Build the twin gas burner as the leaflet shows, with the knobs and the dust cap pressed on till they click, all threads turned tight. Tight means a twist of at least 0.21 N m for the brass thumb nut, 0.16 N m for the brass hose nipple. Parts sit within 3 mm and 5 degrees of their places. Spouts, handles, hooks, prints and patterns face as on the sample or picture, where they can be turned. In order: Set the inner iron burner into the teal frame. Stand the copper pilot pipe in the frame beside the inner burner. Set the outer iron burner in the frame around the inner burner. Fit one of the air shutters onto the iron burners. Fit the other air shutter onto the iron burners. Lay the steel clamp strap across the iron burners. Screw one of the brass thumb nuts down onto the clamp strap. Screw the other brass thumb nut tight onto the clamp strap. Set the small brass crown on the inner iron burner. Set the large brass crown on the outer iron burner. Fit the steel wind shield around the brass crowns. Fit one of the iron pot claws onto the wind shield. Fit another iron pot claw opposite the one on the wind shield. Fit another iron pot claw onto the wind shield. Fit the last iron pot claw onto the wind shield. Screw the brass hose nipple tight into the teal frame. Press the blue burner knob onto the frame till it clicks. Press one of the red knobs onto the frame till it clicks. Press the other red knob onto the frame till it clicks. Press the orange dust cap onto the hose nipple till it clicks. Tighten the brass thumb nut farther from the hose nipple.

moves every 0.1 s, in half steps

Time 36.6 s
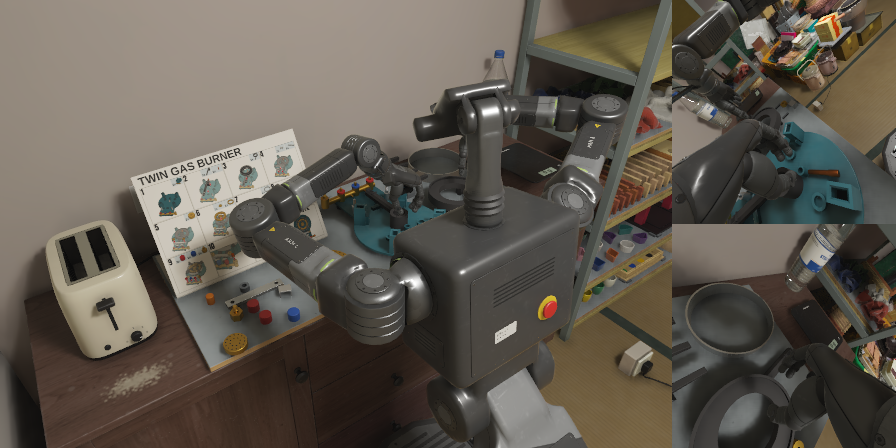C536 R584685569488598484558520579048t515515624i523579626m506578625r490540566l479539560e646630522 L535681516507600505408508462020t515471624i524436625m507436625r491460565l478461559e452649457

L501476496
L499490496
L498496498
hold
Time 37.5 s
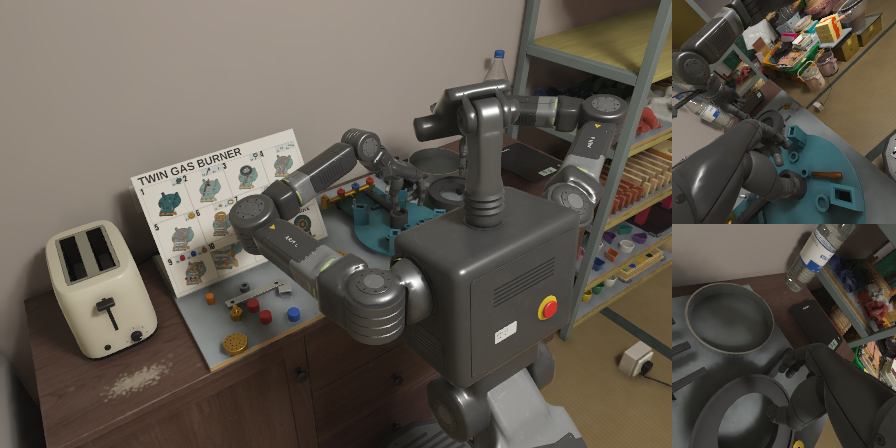C536 R584685569488598484558520579048t515515624i523579626m506578625r490540566l479539560e646630522 L535678516507600505408508462040t515488626i522415628m506451608r491460565l478461559e452648457

Lt501531497i495473496m499509463
Lm501502476
Li496495498
Lm501500495
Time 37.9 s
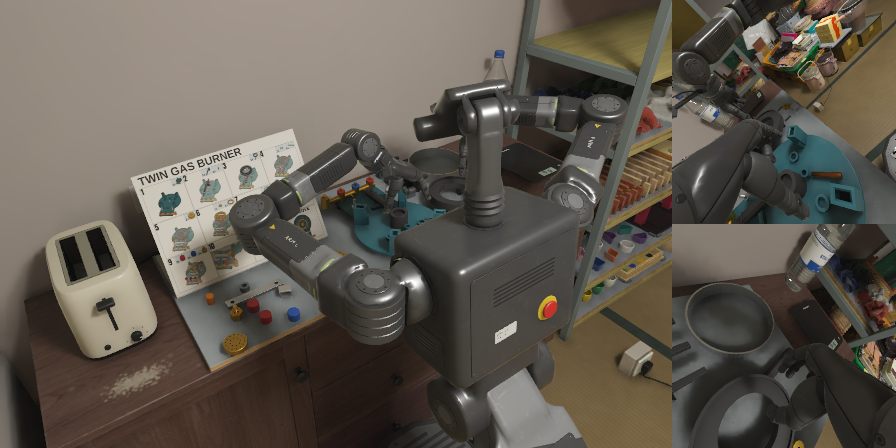C536 R584685569488598484558520579048t515515624i523579626m506578625r490540566l479539560e646630522 L535678516507600505408508462071t515512623i516395624m506456576r491460565l478461559e452648457

hold
R496488497502496502500 L499498496500504500500t499495501i499504501
R492470497503490505500 L499500494500508502500t500489501i500509501
R482464497508474510500e517494487 L499500494500512502500t500486501i500511500
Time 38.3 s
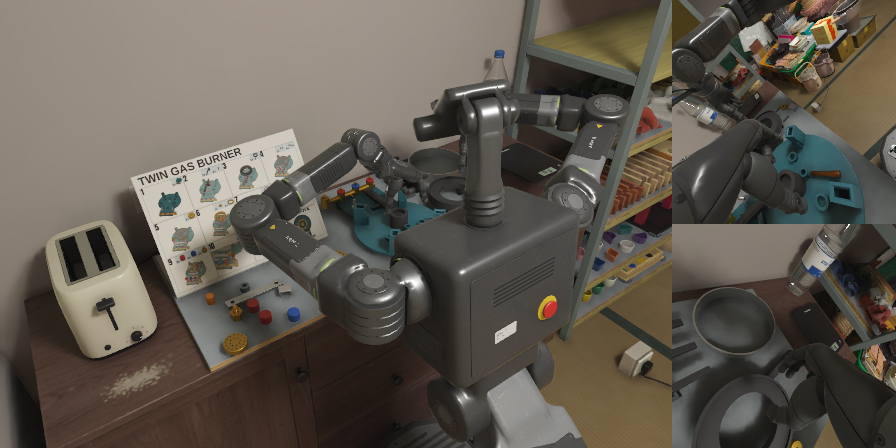C536 R583682569487598484554520582048t515515624i523579626m506578625r490540566l479539560e647630522 L535678516506600504406507466058t515504624i515406627m506456574r491460565l478461559e452648457

R468472494516454515500 L499498492500512502500t500487500
R459484493523438520500 L499500492500512502500t500488500i500504498
R454492494527432521500 L501500492500512502500t500487500i500506499
R454496494529432521500 L499500494500512502500t500487500i500512500
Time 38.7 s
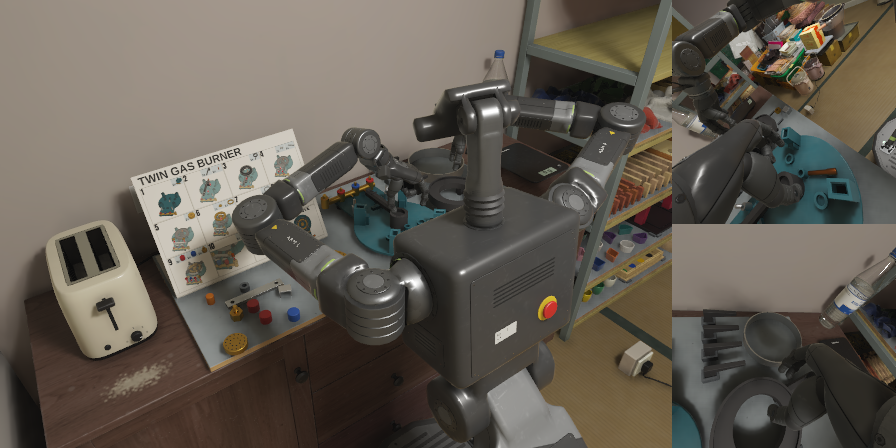C536 R574679569479597492511510599048t515515624i523579626m506578625r490540566l479539560e654633517 L535678514505600503404506474037t515487624i515414625m506456574r491460565l478461559e453649458

R454496494529434519500 L499500494500512502500t500489500i500513500
R455494492531434518500 L499500492500514502500t500491500i500512500
R454496494534434516500 L499500492500514502500t500492500i500512500
R454496494534432514500 L499500492500514502500t500492500i500511500e507496505
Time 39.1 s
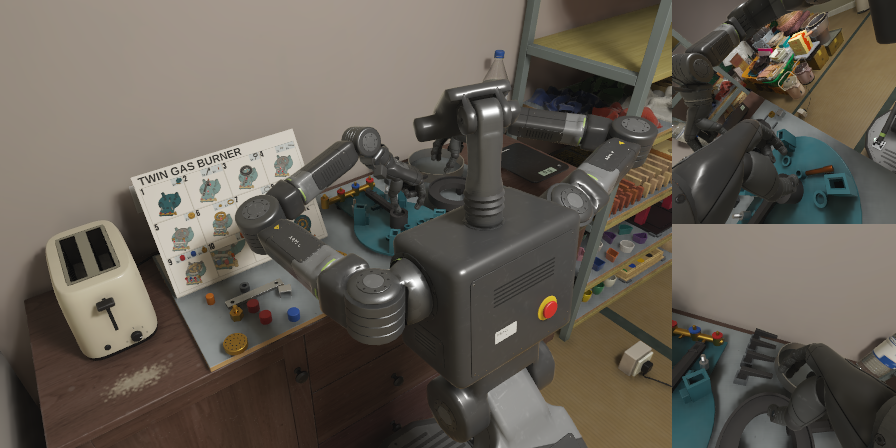C536 R565679568469595501465488593048t515515624i523579626m506578625r490540566l479539560e660640513 L535679513504600503401504484017t515476624i515431625m506456574r491460565l478461559e454649459

R454496494536434512500 L499500492500512502500t500499499i500503499
R454496494536436512500 L499500494500512502500t501493498i501507498m500500498r500499498l501499498
R457500492537440510500 L499502494500512502500t500497500i500502500m500500501r500500501l501500500
R460500495535444508500 L499502492500512502500t500499500m500501500r500500501
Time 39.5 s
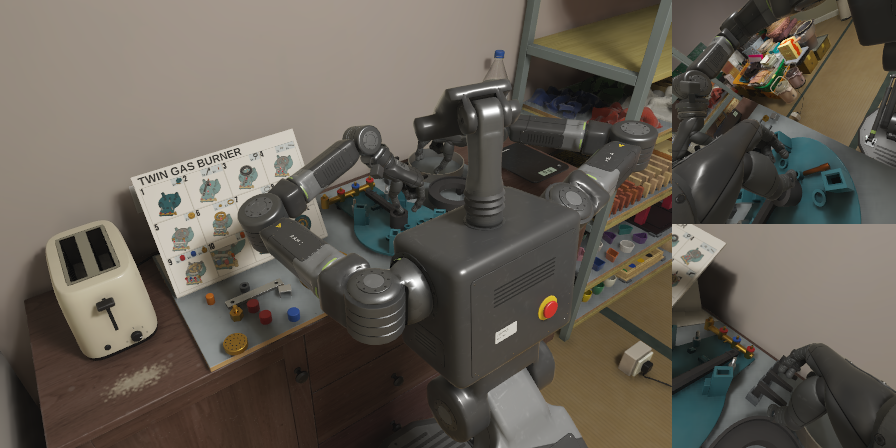C536 R555679567460591509431464562048t515515624i523579626m506578625r490540566l479539560e661642512 L535679512503600502400503492009t516470624i516436625m506456574r491460565l479461559e456649460

R462504495533450506500 L499500492500510502500t500496499i500504499m500500498r499500499l500500499
R466506496533456506500 L499500494500510502500t499502500i499499500m500500501r499500500l500500501
R472516497528464505500 L499500494500510502500t500498500i500502500m500500501l500500501
R482528497520476503500 L499502494500512502500t500495499i500505499m500500498r500499498l500500499
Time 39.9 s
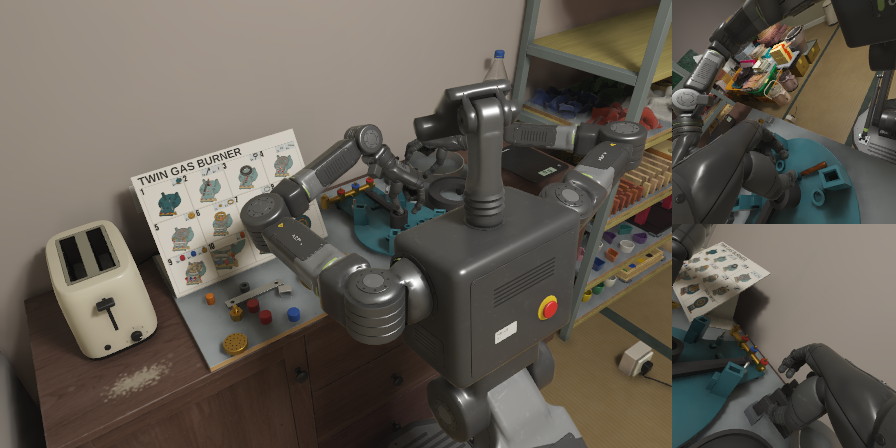C536 R549681568453587514419451531048t515515624i523579626m506578625r490540566l479539560e658643515 L535680512501600501400501500007t515469623i515438625m506457574r490460565l479461559e457650461

R490528496512486502500 L499504492500512502500t501491498i502509498m500500497r500500497l501500497
R497516495 L499508492500510500500t500502501i500498501m500500501r500500501l500500501
L499512494500508500500t499506502i499493502r500500502l500500502
L499514494498508502500r500500502
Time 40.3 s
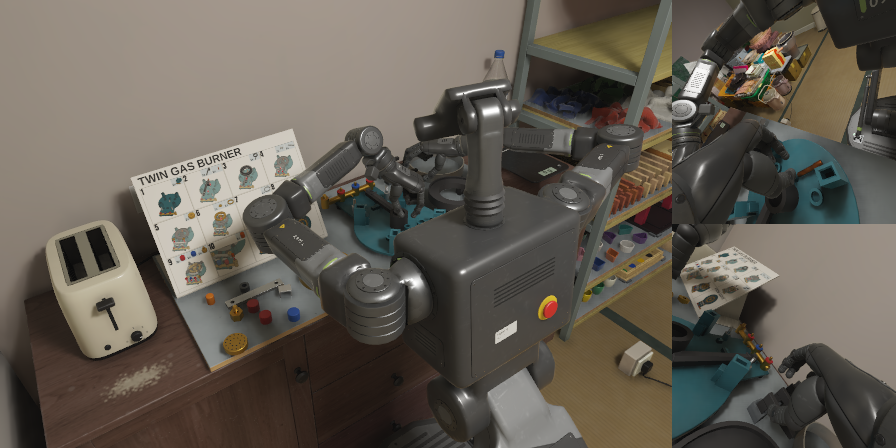C536 R548685568452586515418450526048t515515624i523579626m506578625r490540566l479539560e657645516 L535682511501600501400501507007t515469624i516437625m506457574r490460565l479461559e458651461

L499514494498510502500r500500501
R498496498 L501514494500510502500
L499514496
L499514496500502500500
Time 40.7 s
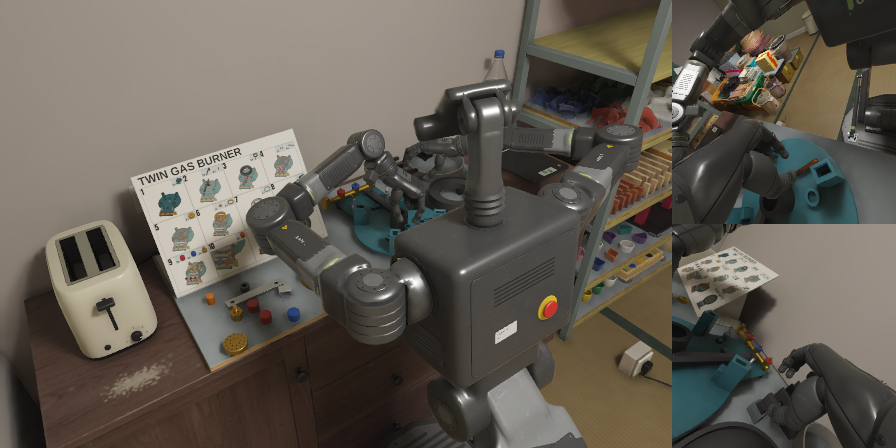C536 R548685568452586515418450526048t515515624i523579626m506578625r490540566l479539560e657645516 L535685510500600500401500512009t515471624i515436625m506457574r490460566l479461560e459653462

L498514498
L498514498
L500514498
L500514498
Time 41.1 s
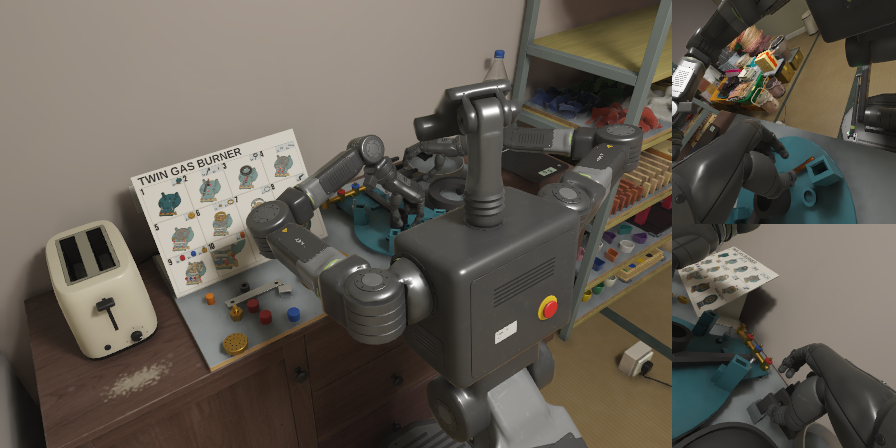C536 R548685568452586515418450526048t515515624i523579626m506578625r490540566l479539560e657645516 L535689510500600500401500512010t515471624i515436625m506457574r490460566l479461560e459655462

L501510496
L499504496
L498500498
hold
hold
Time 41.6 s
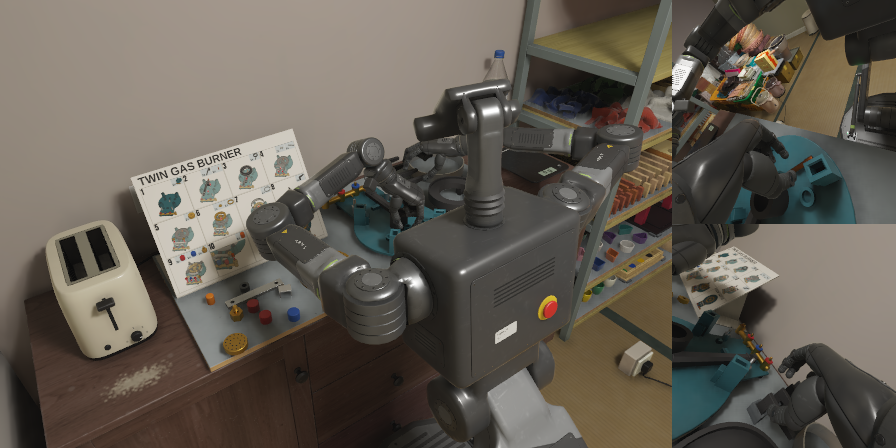C536 R548685568452586515418450526048t515515624i523579626m506578625r490540566l479539560e657645516 L535690510500600500401500512010t515471624i515436625m506457574r490460566l479461560e459656462

L500512498e500500500
L500524498
L498530498
L498526498
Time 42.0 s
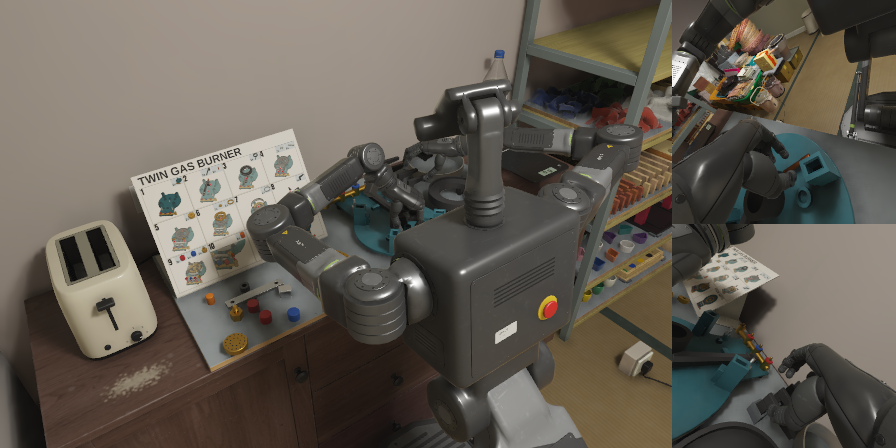C536 R548685568452586515418450526048t515515624i523579626m506578625r490540566l479539560e657645516 L535694510500600500401500512010t515471624i515436625m506457574r490460566l479461560e459657462

L498524498
L500522498t500496500i500503500
Lt500494500i500505500
Li500505500
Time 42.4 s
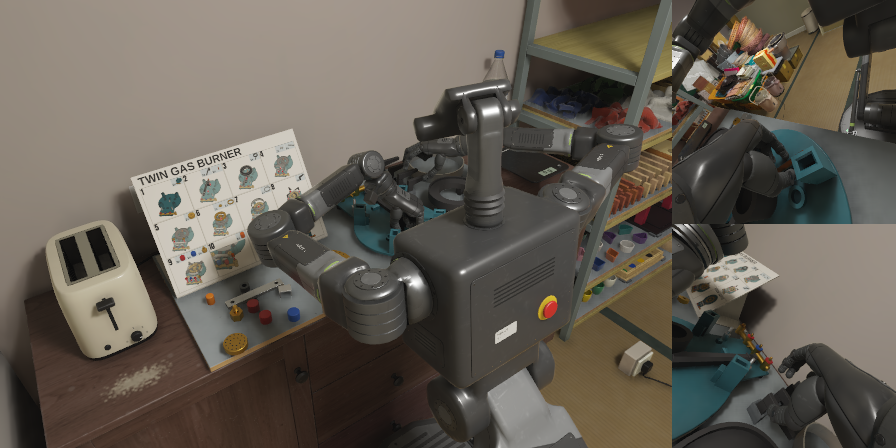C536 R548685568452586515418450526048t515515624i523579626m506578625r490540566l479539560e657645516 L535699510500600500401501512005t515468624i515438626m506457574r490460566l479461560e459660461

L498500498t500495500i500506500
Lt500495500i501506500
Lt500495500i501507500
Lt500499499i500504499
